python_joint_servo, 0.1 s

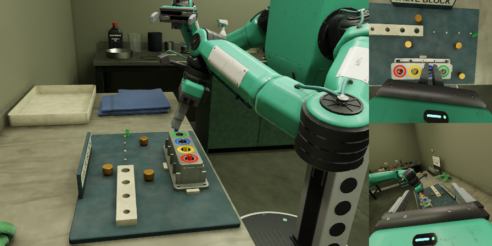R joints 45 49 -27 130 -86 45 -10, 495 -92 362, 32 94 -13, 95 -32 1, 110. L joints 66 50 -67 128 -119 94 64, 513 190 127, 35 -4 -94, -13 -99 0, 10. Torso joints 611. Camera 624 942 424, -16 -92 -36, -99 16 3
right.servo_j([0.785, 0.851, -0.472, 2.277, -1.499, 0.781, -0.179])
right.gripper.move(0.110)
left.servo_j([1.155, 0.867, -1.177, 2.240, -2.070, 1.642, 1.119])
left.gripper.move(0.010)
torso.move(0.611)

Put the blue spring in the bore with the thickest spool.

right.servo_j([0.787, 0.850, -0.473, 2.275, -1.499, 0.782, -0.178])
left.servo_j([1.138, 0.887, -1.205, 2.278, -2.089, 1.623, 1.145])
left.gripper.move(0.000)
